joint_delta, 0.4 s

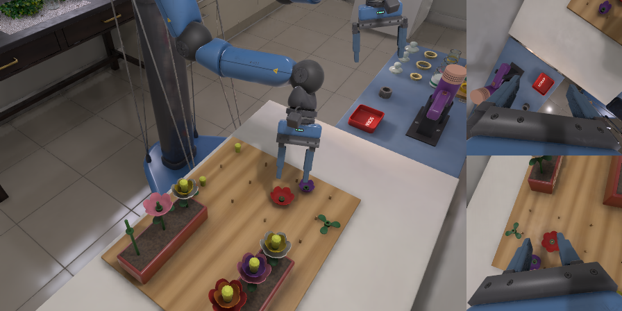R joints -2 18 80 -32 -84 -114, 601 -319 99, 24 -52 -82, -91 -42 0, 50. L joints -17 33 91 0 -106 131, 631 42 254, 29 -10 -95, -89 -40 -23, 94. Torso joints 742. Base. Camera 807 -846 711, -41 58 -71, 81 58 0

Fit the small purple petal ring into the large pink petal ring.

R451556355481545596500 L500500501500499500500 B500500500
